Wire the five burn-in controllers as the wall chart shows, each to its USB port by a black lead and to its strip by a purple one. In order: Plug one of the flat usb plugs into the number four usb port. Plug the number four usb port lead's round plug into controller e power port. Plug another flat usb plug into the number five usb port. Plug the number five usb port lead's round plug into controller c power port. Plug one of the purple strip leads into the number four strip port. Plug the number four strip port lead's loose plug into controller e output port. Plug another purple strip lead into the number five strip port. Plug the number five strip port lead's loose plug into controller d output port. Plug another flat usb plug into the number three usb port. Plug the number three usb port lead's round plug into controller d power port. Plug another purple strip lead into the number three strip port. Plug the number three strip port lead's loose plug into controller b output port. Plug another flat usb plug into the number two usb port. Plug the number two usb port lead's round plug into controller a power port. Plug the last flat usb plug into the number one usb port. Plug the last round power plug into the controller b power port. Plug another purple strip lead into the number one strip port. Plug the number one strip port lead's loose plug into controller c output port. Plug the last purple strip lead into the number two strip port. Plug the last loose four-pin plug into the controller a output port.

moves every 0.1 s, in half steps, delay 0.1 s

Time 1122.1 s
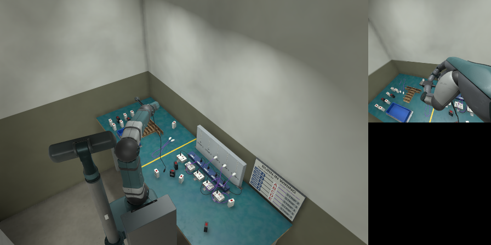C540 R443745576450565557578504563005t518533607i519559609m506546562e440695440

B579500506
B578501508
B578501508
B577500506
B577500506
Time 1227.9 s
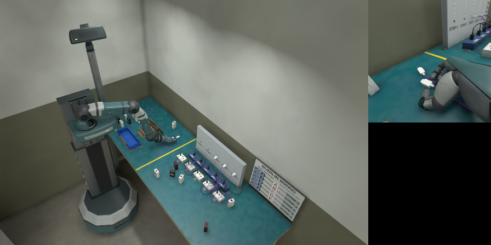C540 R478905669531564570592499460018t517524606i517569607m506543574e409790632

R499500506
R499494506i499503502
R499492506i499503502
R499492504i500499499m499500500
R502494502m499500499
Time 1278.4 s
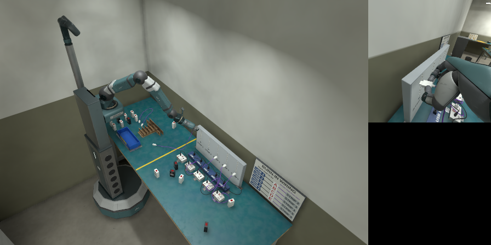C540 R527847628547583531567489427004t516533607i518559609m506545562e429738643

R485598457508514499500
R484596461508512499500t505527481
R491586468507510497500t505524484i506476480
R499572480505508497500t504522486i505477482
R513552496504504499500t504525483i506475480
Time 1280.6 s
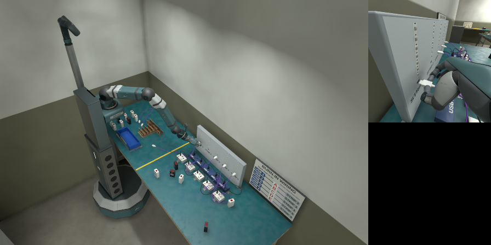C540 R534877625551578535561495421005t518533607i520558609m506546562e438767640

R506500503
R505500505
R507500505t502515492i502484489
R507500507500498500500t503517490i503482487
R509498508t503520488i503480485
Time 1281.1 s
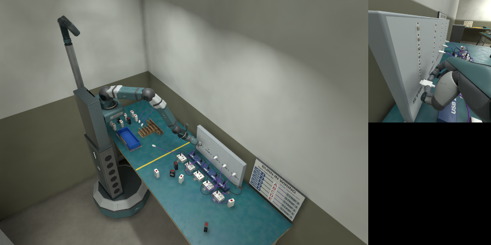C540 R535877625551578536561496421005t517533607i519559609m506546562e439768640

R511498510t504523486i505477483
Rt504525484i506476481
R509498508t504527481i506474478
hold
hold
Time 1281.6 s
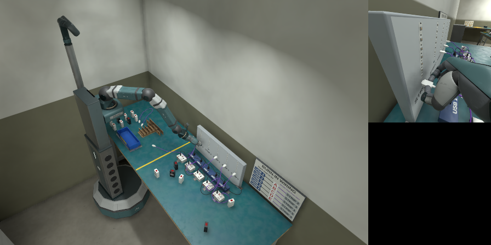C540 R536877626551578536561496421005t518533607i518559609m506546562e439768641

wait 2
R504500503
hold
R506500503
R507500505
R511500508498498500500
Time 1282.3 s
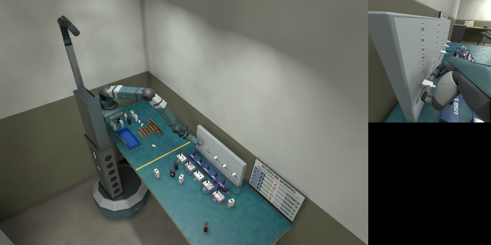C540 R536877627551578536562496421004t518533607i518559609m506546562e439768641

R513500510
R514500511
R516500513
R516500515
R514500512498498500500
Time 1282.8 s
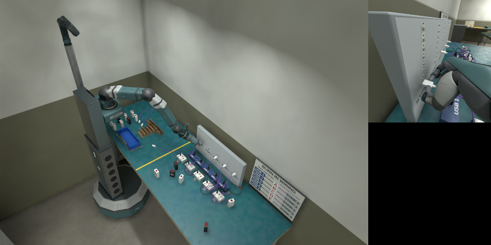C540 R536877627551578536562496422004t516534607i518560609m506546562e439769641

R511500508
R507500505
R506500503500500500500
R504500503
R504500503
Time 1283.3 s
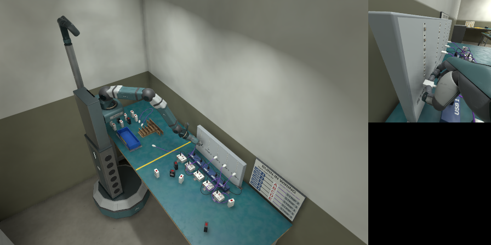C540 R536877627551578536562496422004t516534606i518560609m506546562e439768641

R504500501
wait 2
Rt503516491i503483490
Rt500502499i500498499
R504500503t500498500i500502500
Rt500496500i500504500
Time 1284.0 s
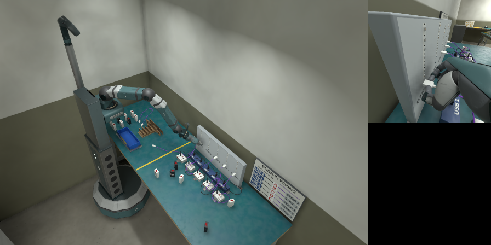C540 R537877627551578536562496422005t516533606i518561609m506546562e439768641

Rt500491500i499510499m500499502
R500500498500500500500t500489500i498511498m500499506
Rt501494500i499507499
Ri500501500m500500506
Ri500499500m500500506
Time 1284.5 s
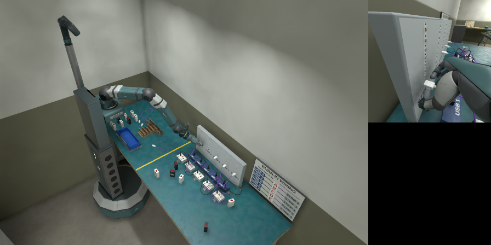C540 R537877627551578536562496422020t517523606i517571608m506545568e439769641

Rm500499505
R496496499m500499504
R493488495
R487480492500502500500
R486476489
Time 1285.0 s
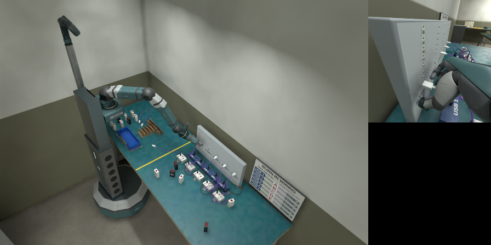C540 R535875626551578536561496421019t517523606i517570608m506543574e438766641

R484476489500502500500
R486478489500502500500
R489478494
R494474497
R498464498
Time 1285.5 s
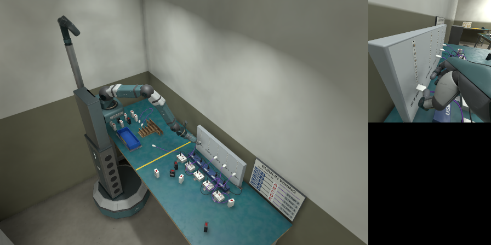C540 R532868624552578535560496420019t517523606i517570608m506543574e436759640

R498448498498498500500
R497436495493496503500
R492436489489492506500
R489444482482490509500
R486460473478486511500
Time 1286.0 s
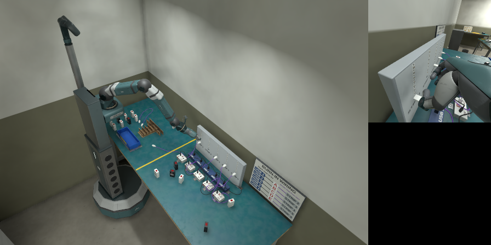C540 R531854621547583531564492424019t517523606i517570608m506543574e432746640

R483472471473482514500
R481476470473480516500
R479478470473480516500
R479478470473480516500
R479480470473478516500
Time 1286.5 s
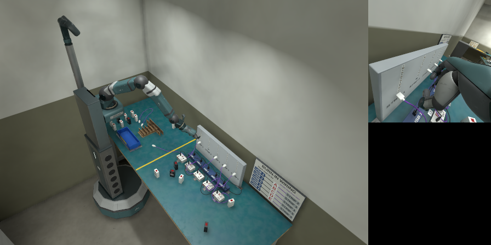C540 R525848613531594516578485439019t517523606i517570608m506543574e428739637

R479478470473478516500
R477478470473478514500
R476478472475478514500
R476480474475478516500
R476482474475476516500
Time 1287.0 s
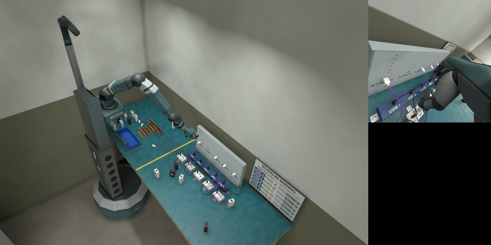C540 R518843605517599498590484461019t517523606i517570608m506543574e423733636

R476482472475476516500
R476480472477476516500
R476480474477476516500
R476480476477476516500
R476482476479476515500
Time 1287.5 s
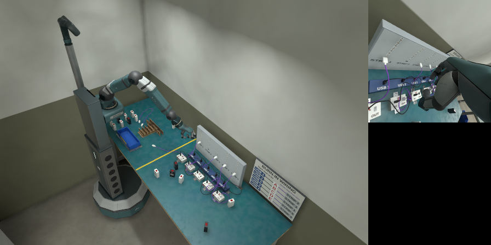C540 R511838597505598479598492485019t517523606i517570608m506543574e419729634

R477484478482480513500
R481488483486484512500
R486490488490488509500
R493494493493492505500
hold
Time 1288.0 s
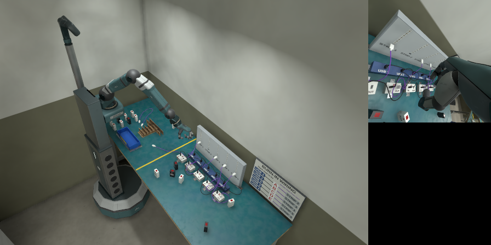C540 R507834593500595467600500499019t517523606i517570608m506543574e417726634

hold
hold
B499500502
B494500508
B486500517
B477499528
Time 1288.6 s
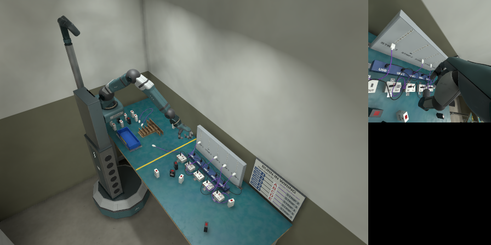C540 R507835594500594467600500501019t517523606i517570608m506543574e415726634

R496498499 B469499537
B462499545
B456498553
R500498500 B450497562
B445496568
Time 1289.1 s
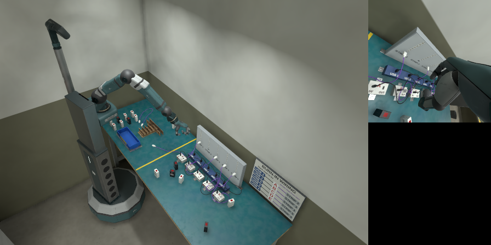C540 R500835607505595468599500517019t517523606i517570608m506543574e403726631

R500500500 B440496572
R500500500 B436496576
B433495579
B432495583
B432495583
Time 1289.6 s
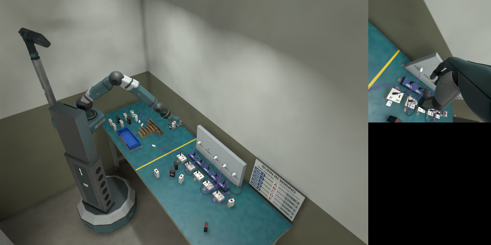C540 R485834627514595471590500543019t517523606i517570608m506543574e384726623

R502502502 B431494583
B433494581
B434495577
B438495573
B442496570
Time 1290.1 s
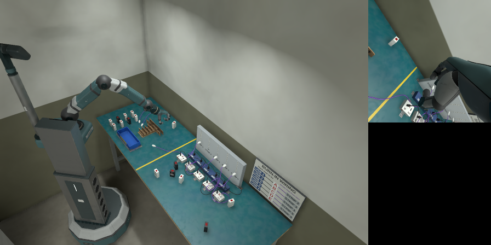C540 R463834642522595476574500568019t517523606i517570608m506543574e368726609

B447496564
R500500500 B452497556
B458497549
R502500500 B466498540
R502502502 B473498531
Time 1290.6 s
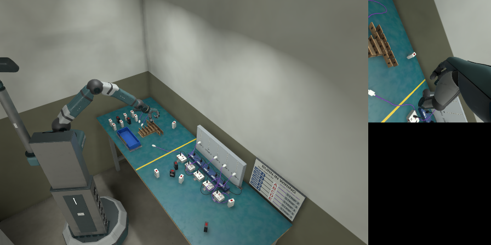C540 R445834648527595482557500582019t517523606i517570608m506543574e360726597

B481499521
B489499512
R502500498
hold
R500500502
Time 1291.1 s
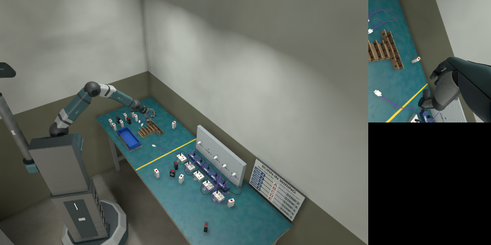C540 R441834648528594483553500585019t517523606i517570608m506543574e359726593

hold
hold
hold
hold
hold
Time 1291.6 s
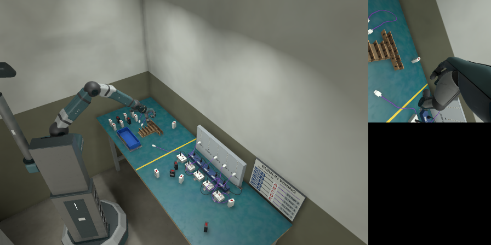C540 R441834649528594483552500585019t517523606i517570608m506543574e359726593

hold
R500508500 B500500500
R500518498
R501532496
R501546496
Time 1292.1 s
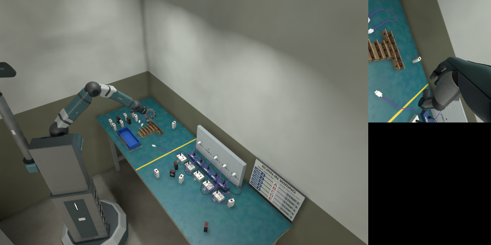C540 R441838649528594483552500585019t517523606i517570608m506543574e360728594

R501562496
R501570494500500498500
R501576492
R501576492
R503576494498498498500
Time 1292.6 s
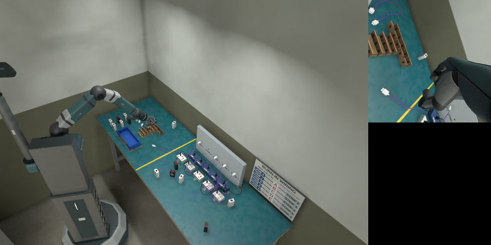C540 R441856647528594482553500585019t517523606i517570608m506543574e367739598

R503576494
R501576494
R501576494
R499576494
R499576494500500498500
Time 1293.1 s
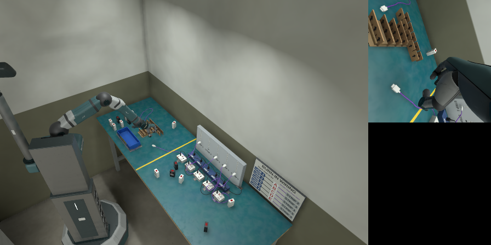C540 R441876645529594482552500585019t517523606i517570608m506543574e372753601

R501574494
R501574494
R501566494
R501554494
R501538496
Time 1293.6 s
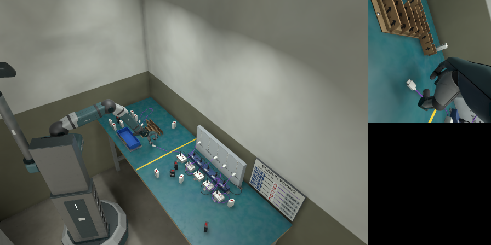C540 R442894644530594481552500585019t517523606i517570608m506543574e376769602

R500524498
R498512500
hold
hold
hold
R500506500
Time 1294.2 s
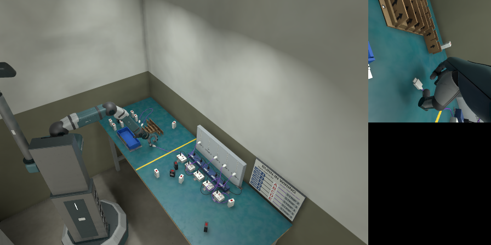C540 R442898644530593482552500585019t517523606i517570608m506543574e376772602

R500514500500498500500
R498524500
R498528502
R498528502500500500500
R500524500
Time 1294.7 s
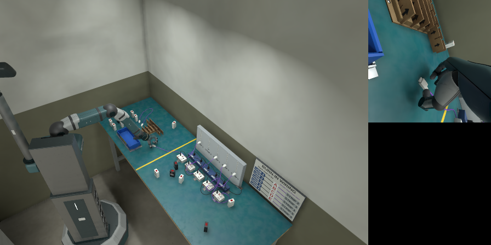C540 R442903644530593481552500585019t517523606i517570608m506543574e376777602

R500518500
R500512500
hold
hold
Rt500505500i500496501
hold
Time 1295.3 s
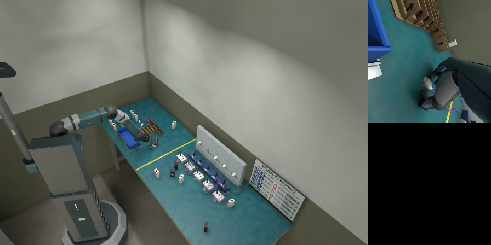C540 R442906644531593482552500585018t517523606i517570607m506543574e376780602

Ri500496501
Ri501495500
Rt501501500i501495500
Rt501502500i501495500
Rt500502500i500496501
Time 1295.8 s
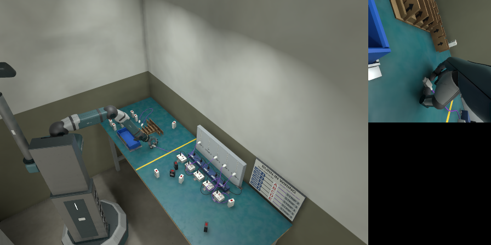C540 R442906644531593482552500585010t517529606i518564607m506543574e376780602

Rt500503500i500496501
Rt500503500i500496501
Rt500503500i500495500
Rt500499500i500499500
Rt500501499i500498499m500500499
